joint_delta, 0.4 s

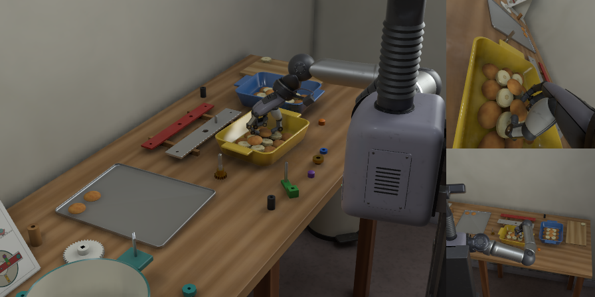R joints 128 114 53 111 -87 -60 -29, 382 -391 25, 0 0 -100, 90 44 0, 18, tips 13 18 91, 14 59 91, 6 37 57, -8 35 50. Torso joints 747. Base. Camera 13 1039 822, 28 -82 -49, -95 -31 -3

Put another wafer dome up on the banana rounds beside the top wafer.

R499501497500498504499496t500502498i500497499m500500500r500500500 B500500500
